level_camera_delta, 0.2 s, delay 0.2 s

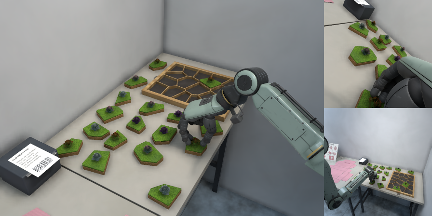R 117 631 692, 0 100 0, -93 0 36, 25, tips 20 33 148, 31 77 150, 8 77 150, -13 48 75. Base. Camera 671, 1 59 80, 100 -2 0

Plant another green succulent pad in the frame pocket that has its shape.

R502463508500502500485t501506499i499496499m500497499r500501496
